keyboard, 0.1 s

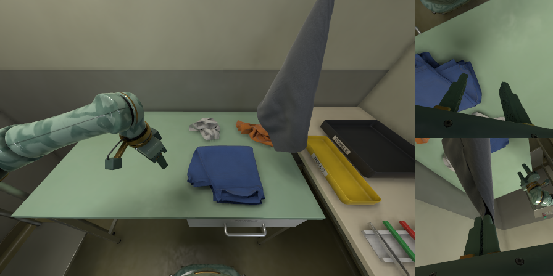R 249 -18 376, -66 71 24, -34 0 -94, 2. L -163 370 267, 8 99 13, -82 -1 58, 51. Base. Head 0 45. Camera 1378, 0 71 71, 100 0 0

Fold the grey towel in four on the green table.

B 2 26 0.0
